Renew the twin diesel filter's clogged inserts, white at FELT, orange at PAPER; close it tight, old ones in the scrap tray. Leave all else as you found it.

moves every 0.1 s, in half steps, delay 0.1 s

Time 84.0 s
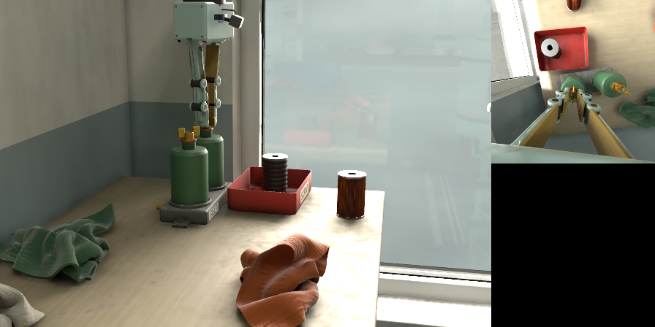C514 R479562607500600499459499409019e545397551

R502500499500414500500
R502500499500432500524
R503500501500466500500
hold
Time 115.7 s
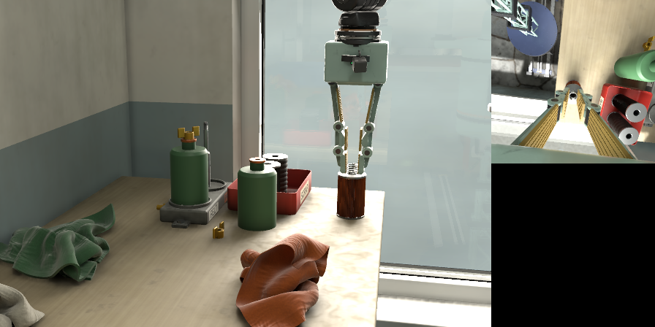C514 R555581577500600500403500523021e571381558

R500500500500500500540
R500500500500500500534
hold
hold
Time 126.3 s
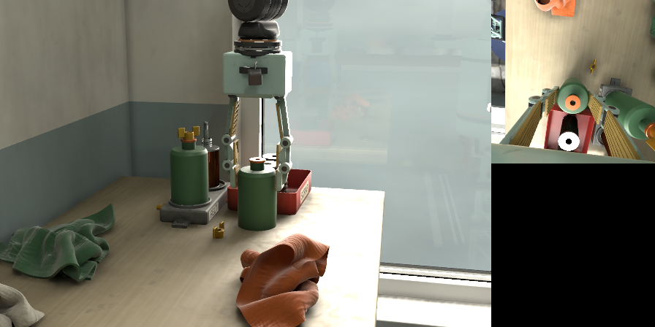C514 R507585563500600499403500523076e541390539

R491420513
R482408531
R471406547
R466408558
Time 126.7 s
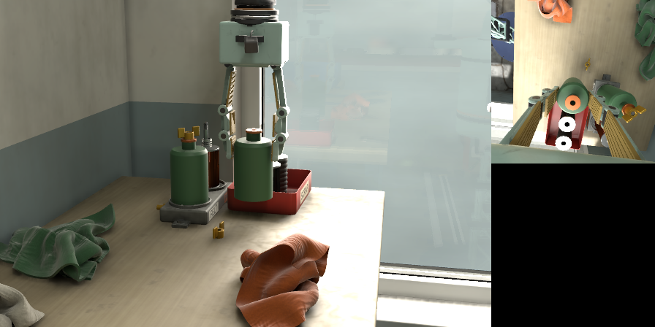C514 R504568567500600499403500523076e548381535

R461410561
R462414560
R460416564
R457424570
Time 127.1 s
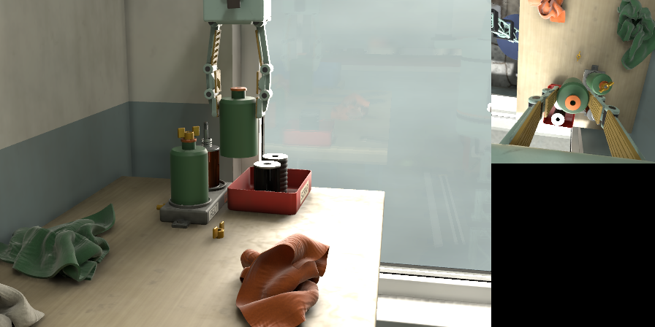C514 R497550579500600498403501523076e555375534

R453434575
R451446579
R449470580
R451492579
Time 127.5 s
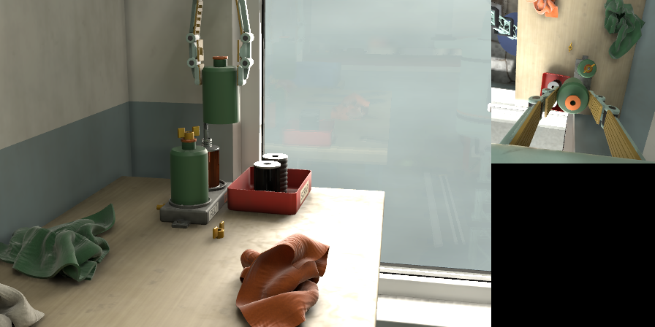C514 R487537595501600498403501523076e556376538

R461506561
R474508541
R489502519
hold
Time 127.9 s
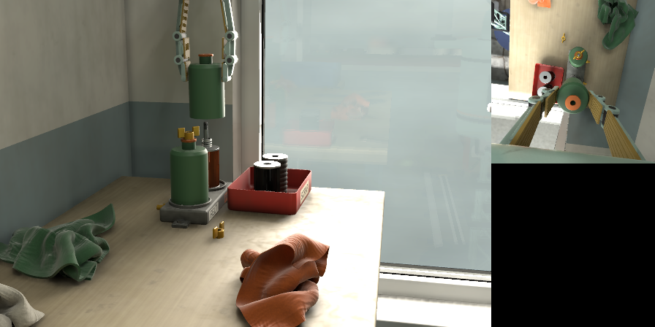C514 R480538607501600498403501523076e552385545

hold
hold
R499524498
R500550500
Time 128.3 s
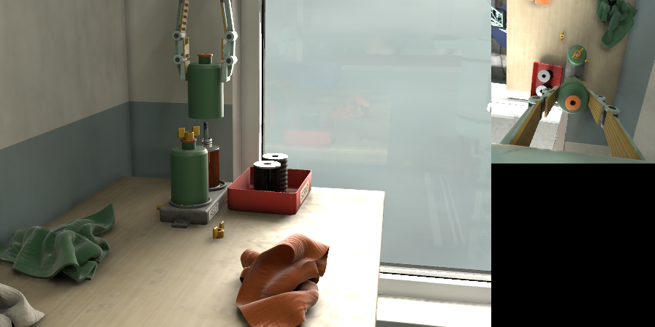C514 R480538607500600500403500523076e552384544

R500580500
R500592500
R499598498
R499594498
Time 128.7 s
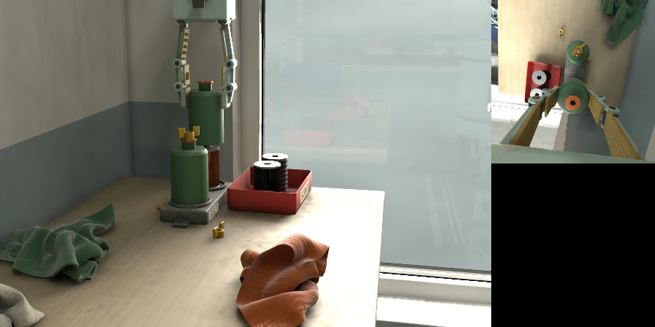C514 R479555607500600499403500523076e548392548

R502572499
R500552500
R502538499
R500534500
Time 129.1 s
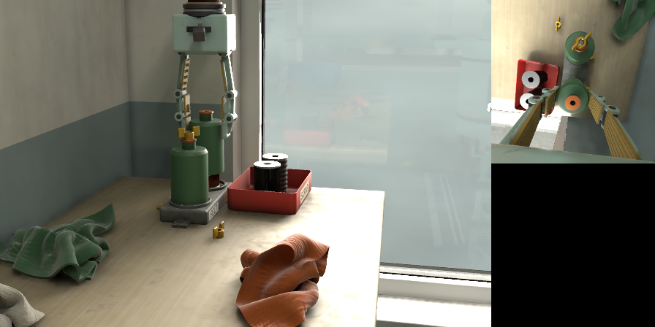C514 R479569607500600499403500523076e543401553

R502532499
R502530499
R500524500
R502516499
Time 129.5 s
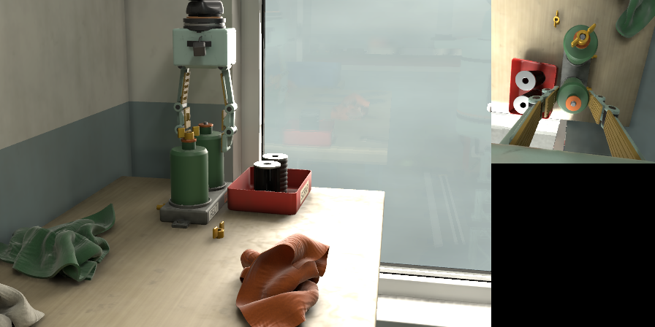C514 R479576607500600499403500523076e541405554

hold
R501502497
hold
hold
R502504499500500500512
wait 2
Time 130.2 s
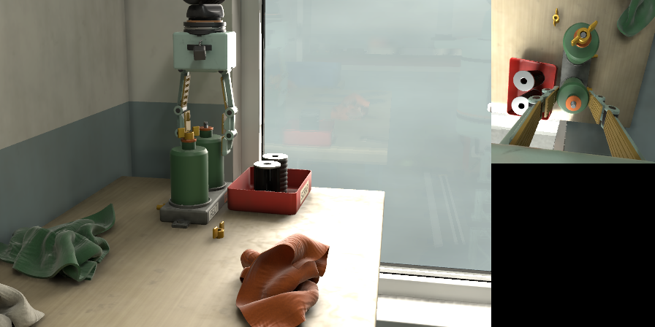C514 R479578607500600500403500523076e540406555

hold
hold
hold
R498486501
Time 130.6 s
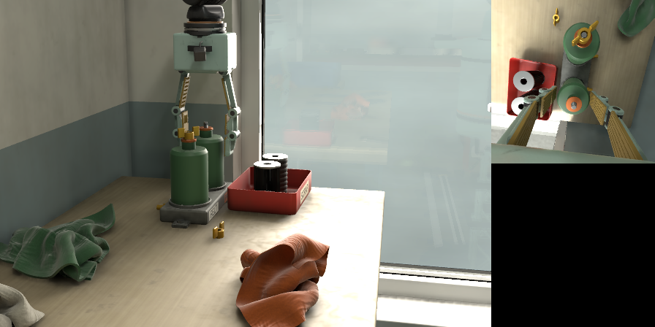C514 R480578606500600500403500523088e540406555

R498464501
R500434500
R500410500
R502404492499500498460
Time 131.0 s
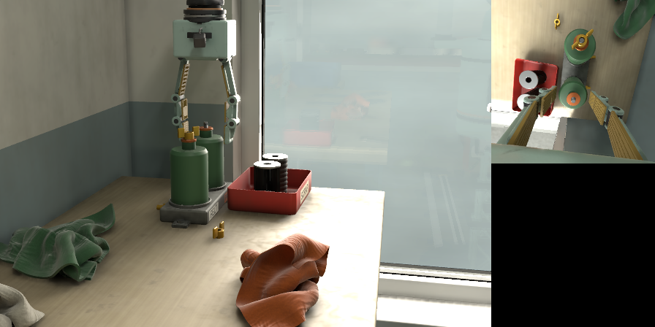C514 R479569606499600500403499523088e542402553

R504412476499502498460
R506438451499502498460
R510466422499502498468
R513490401499504498500
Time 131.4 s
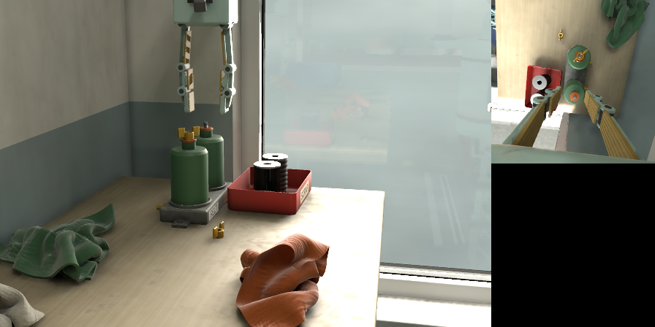C514 R481553600499600500403499524057e548389546

R514498396
R515498393497504499500
R515498393
R515502393496504498500
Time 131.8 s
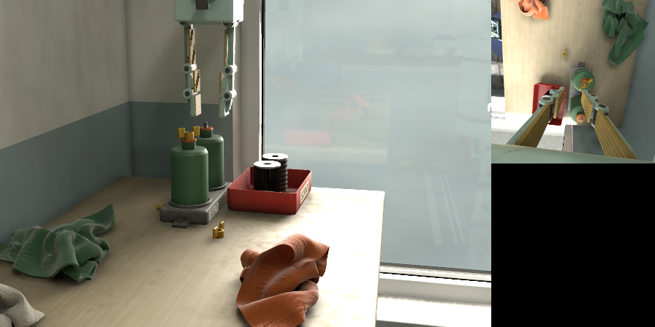C514 R483552578499600501404499527046e548380534

R515504393
R513520406496502498500
R511544424496502498500
R506572446496504498500
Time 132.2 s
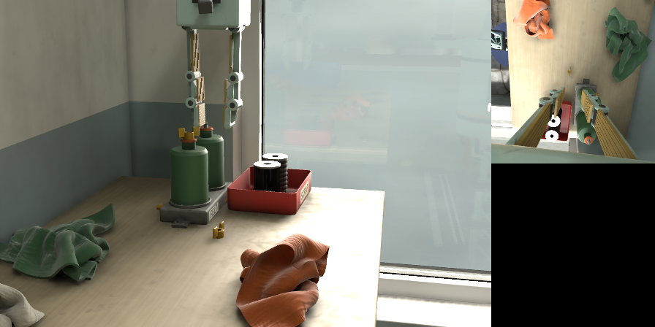C514 R486554557499600501404499529046e547374522

R503594460
R504602469497504499500
R504604476
R503600482498502501500
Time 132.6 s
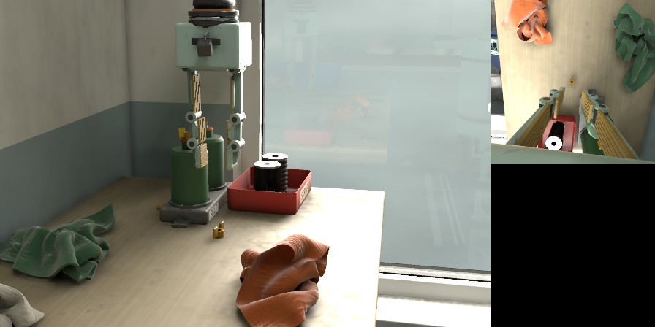C514 R487574549501600500405501532046e537384522

R502594484499502503500
R501578487499504503500
R503554491
R501530494
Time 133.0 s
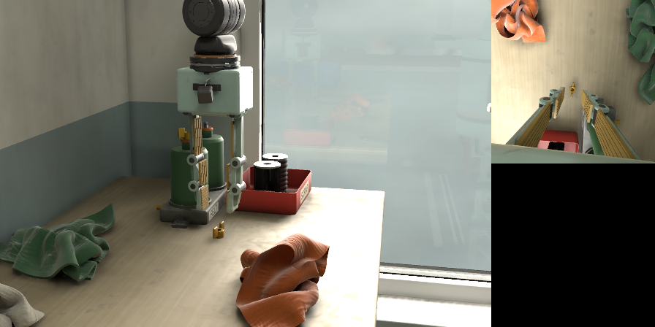C514 R487592546500600499406501534046e527397526

R501512497
hold
hold
hold
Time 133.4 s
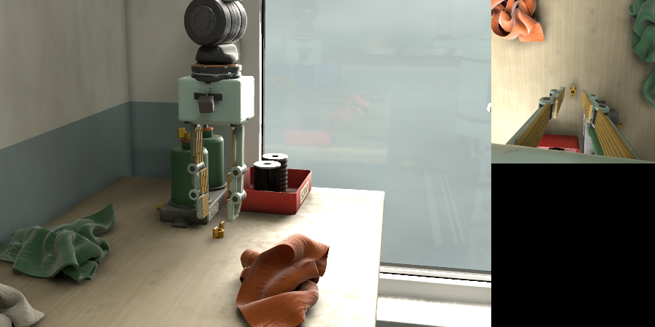C514 R488594546500600499406500533046e526400527

hold
R500520500
R500538500
R500546500
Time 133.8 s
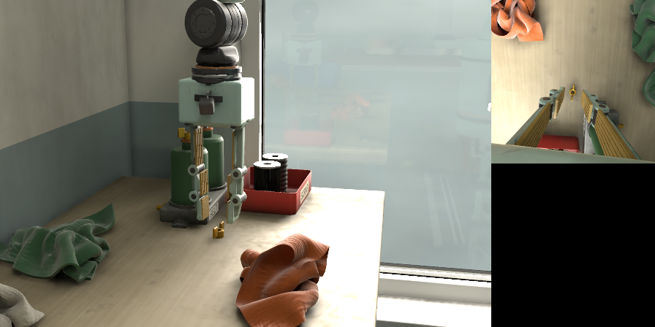C514 R488597546500600499406500533046e525401527

R500534500
R500518500
hold
hold
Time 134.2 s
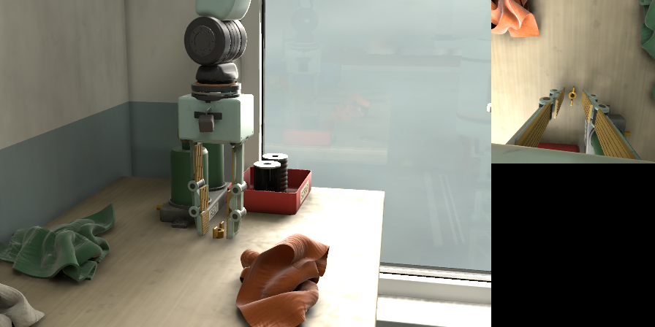C514 R488603546500600499406500533046e522407529

hold
R500500500500500500460
R500500500500500500460
R500500500500500500460
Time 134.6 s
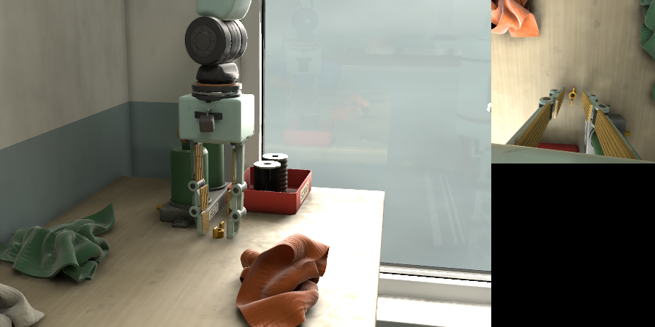C514 R488603546500600499406500533046e522407529

R500500500500500500460
R500500500500500500468
hold
R500496500
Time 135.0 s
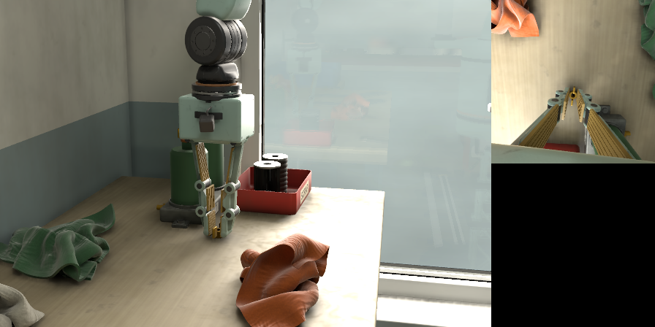C514 R488603546500600499406500534020e522407529

R499476503
R500452507
R499424517
R497406525
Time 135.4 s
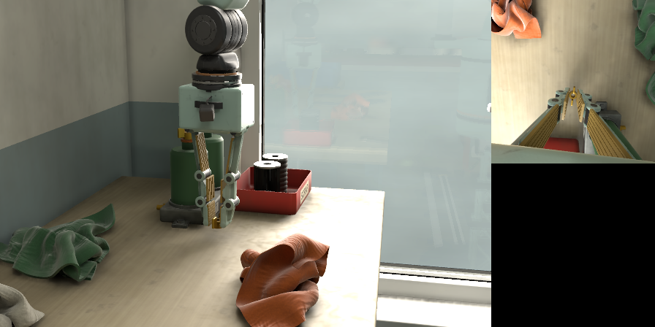C514 R488596547499600500406499533019e524403528

R494396532
R496396534
R497398535
R495400537
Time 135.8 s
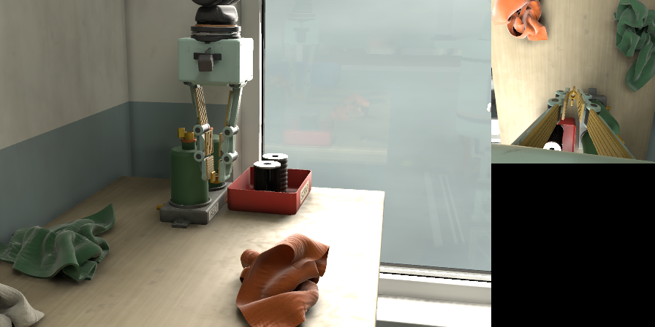C514 R487575553499600499406500533019e535388526

R492402543
R491410553
R490432570
R489458586
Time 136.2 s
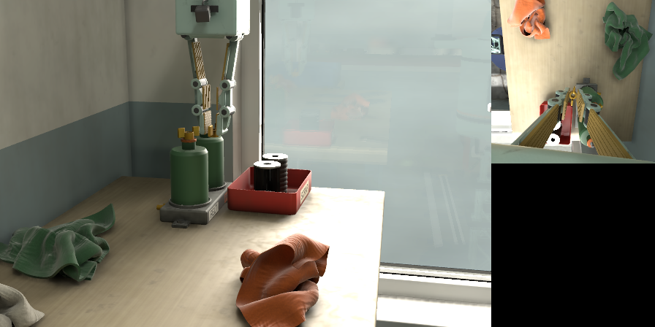C514 R485555563499600499406500533019e546378525

R486480600
R484492605
R485504607
R485514607
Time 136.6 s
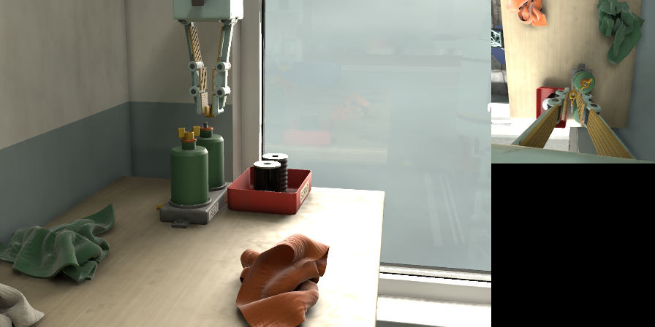C514 R483551583500600498406501533019e548381534

R486520600
R487520591
R491518568
R493512545
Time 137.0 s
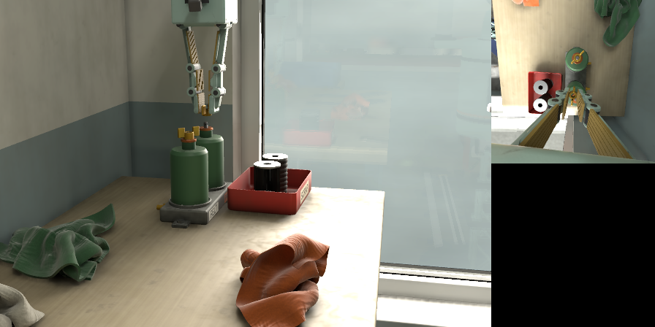C514 R480554602501600497406502533019e547390546

R497506521
hold
R500502500
hold
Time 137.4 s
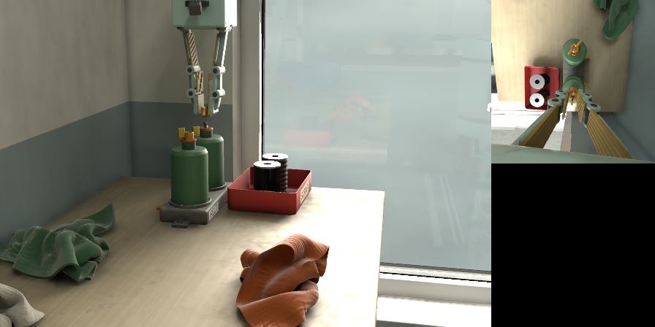C514 R480556607500600499406500534019e547393549

hold
hold
R500506500
R501514502
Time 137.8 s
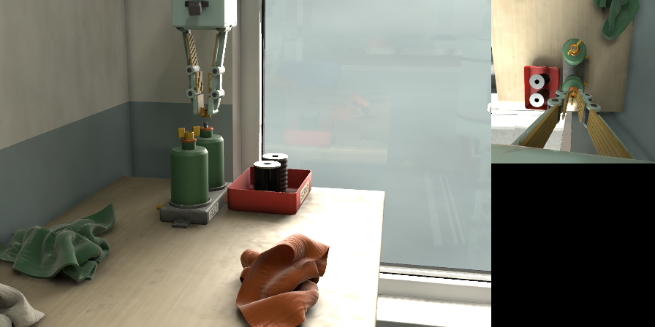C514 R479556607500600499406500534019e547393549

R501518502
R500518500
R500516500
R500514500500506500500
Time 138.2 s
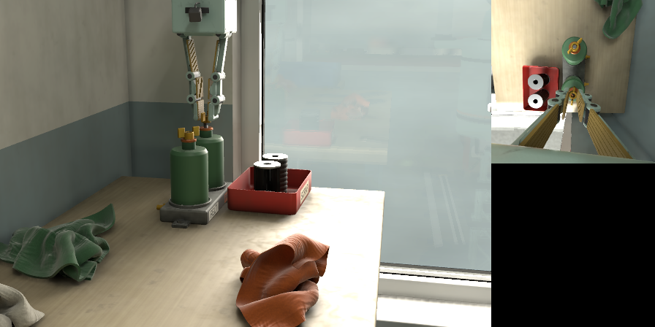C514 R479559607500600499406500534019e546395550

R500510500500534500500
R502506499500564500500
R500506500500580500500
R500506500499584498500
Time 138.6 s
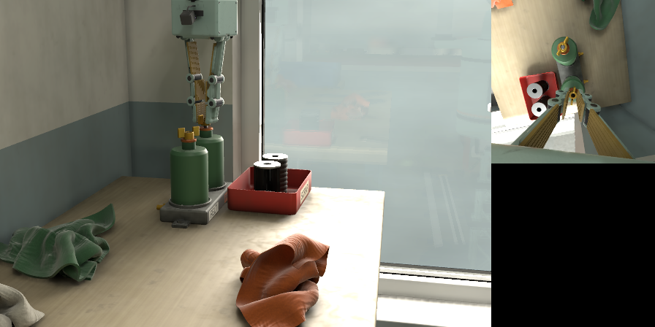C514 R479560607499600500420500560019e545396550

R500506500499586498500
R503506501499586498500
R503506501500586500500
R503506501500576500500
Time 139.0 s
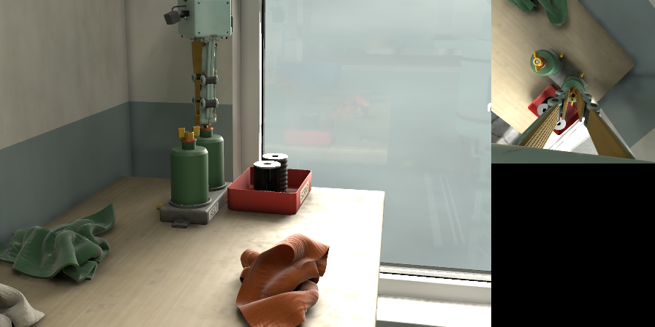C514 R479560607500600500469500595019e545396550

R502506499499544498500
R502506499499516498500
hold
hold
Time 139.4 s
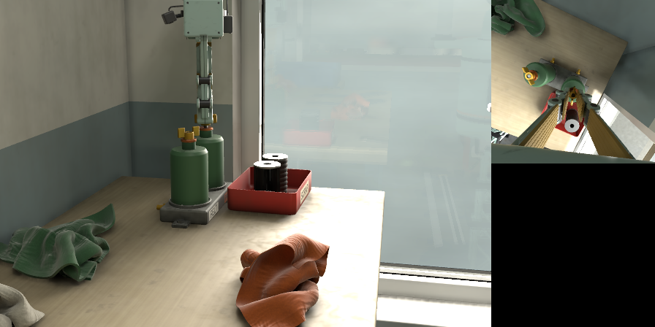C514 R479560607500600500496500600019e545396550

R503506501500500500520
hold
hold
hold
hold
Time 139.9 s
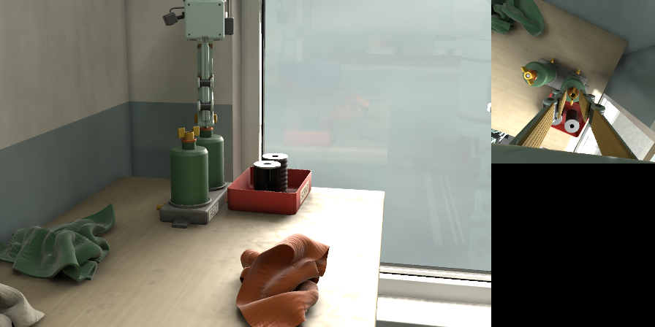C514 R479561607500600500496500600040e545396551

hold
R491500504500498500518
R463498517500492500500
R444498531500486500500
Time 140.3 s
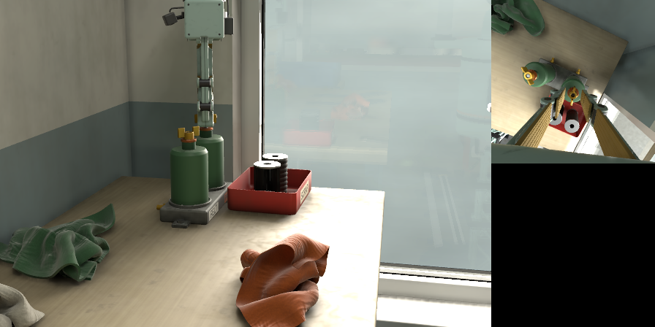C514 R479561607500600500495500600049e545396551

R450502541499482498500
R474502545500480500500
R501502547501482502500
R523500547502482503500
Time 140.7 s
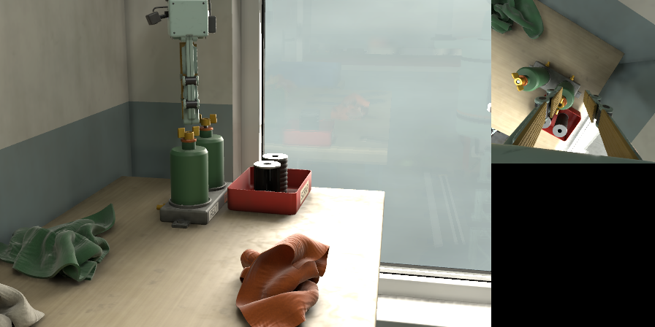C514 R470561615501600499483502599058e540405554

R547500536502482503500
R561500520501482502500
R560500497501482502500
R547500477500482500500
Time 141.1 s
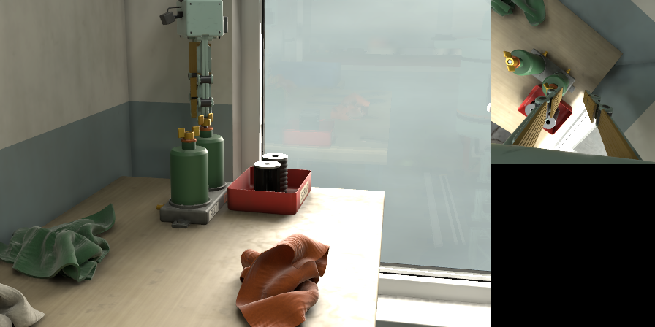C514 R478561622500600499471501596057e545404559

R528502458502480499500
R504500450501482497500
R475500447501482497500
R449500454499482498500
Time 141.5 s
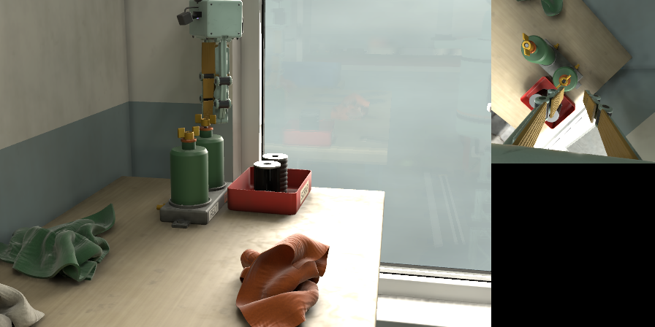C514 R484561615499600500459500591057e548397555

R433500462499482498500
R430500476499482498500
R442502502498482501500
R461502528498482501500
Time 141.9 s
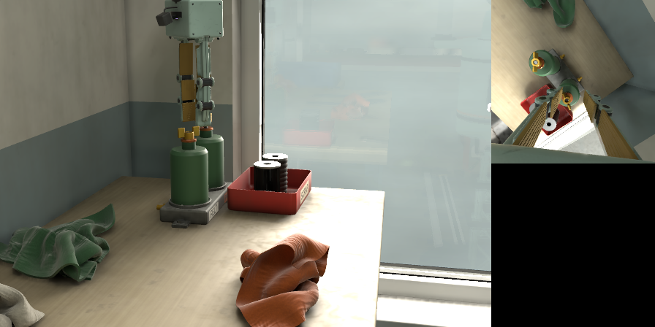C514 R472561607501600500447500585058e541400550

R483502547499482503500
R500502552499482503500
R526500552500482504500
R544502543500482504500
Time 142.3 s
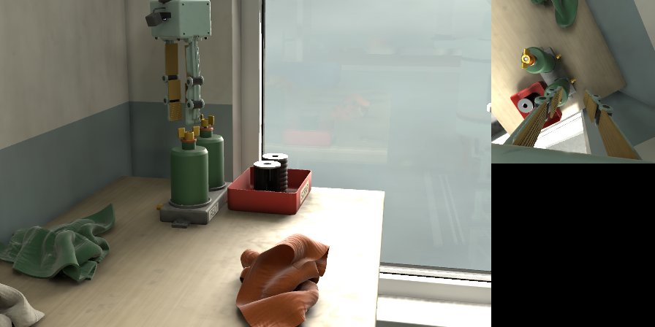C514 R467561615501600499436502577058e539407554

R555500522501482502500
R552500500503482501500
R543500477502482499500
R528498458500482500500
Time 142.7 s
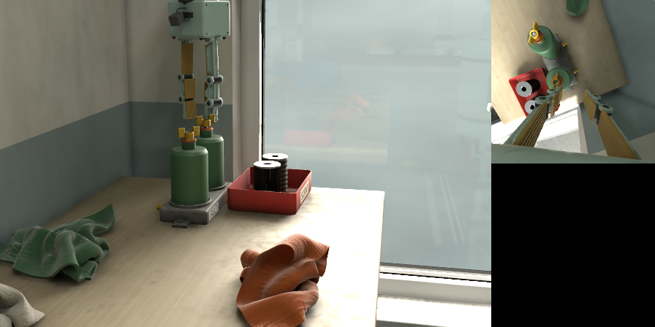C514 R477562620500600499427500568057e545403558

R499500443499482498500
R475500435499482498500
R454500437501482497500
R449500450499482498500
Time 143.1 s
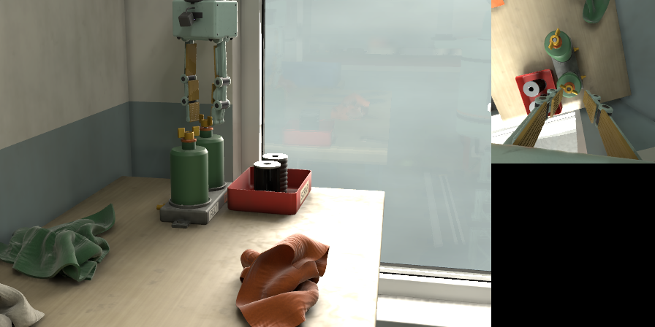C514 R478561610499600500418499558057e545398552

R447500477499482498500
R452502507497484499500
R463502531498482501500
R478500547499482503500
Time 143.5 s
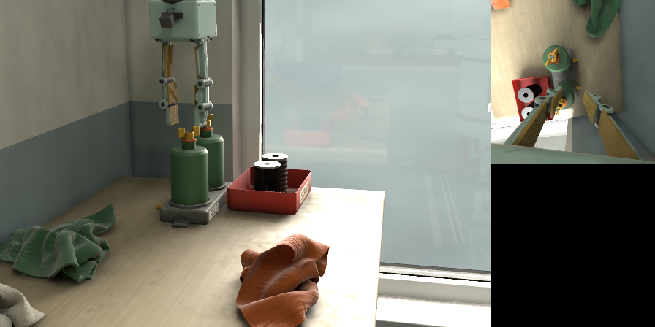C514 R468561604501600500412501547058e538401548

R502502558499482503500
R521502558499482503500
R539502546501482502500
R548500524504482502500
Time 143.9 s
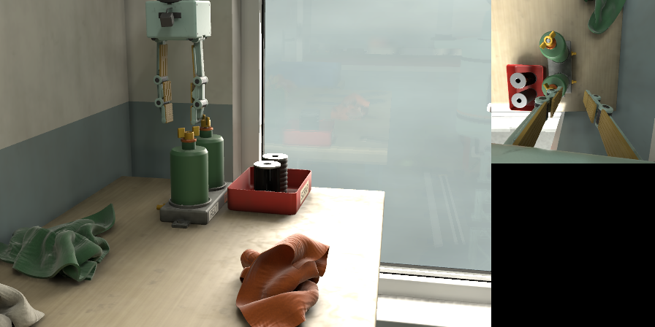C514 R467562614501600498406501535057e539407554

R550500496504482502500
R543500470501482502500
R523498447502482499500
R505498430501482497500
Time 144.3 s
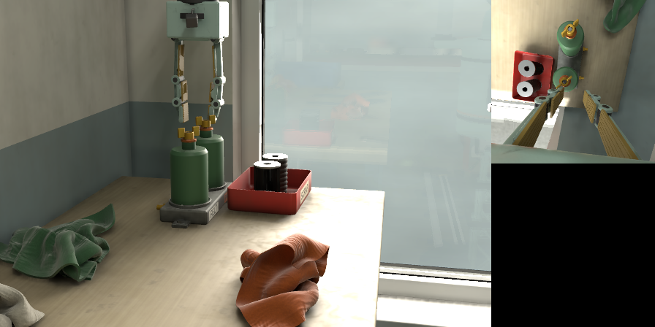C514 R476562615499600499403499523057e544401555

R486498423500482496500
R476500432498482497500
R461500458499482498500
R459500481497484499500
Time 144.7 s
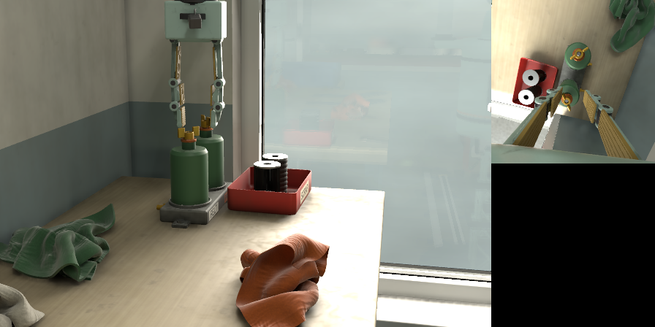C514 R474562601499600501400499509058e542396547

R472500494
hold
hold
hold
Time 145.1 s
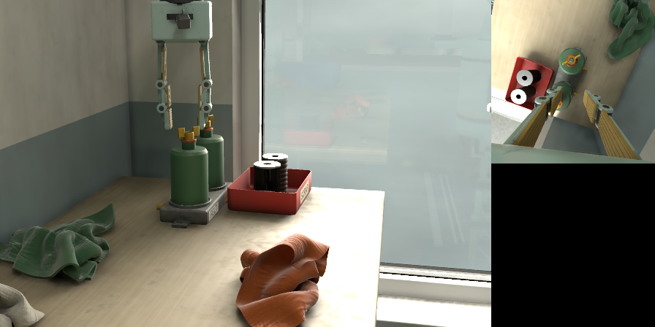C514 R469562599500600500400500502058e539399545

R485500517500492500500
R472500534500486500500
R472502553500482500500
R488502562501482502500
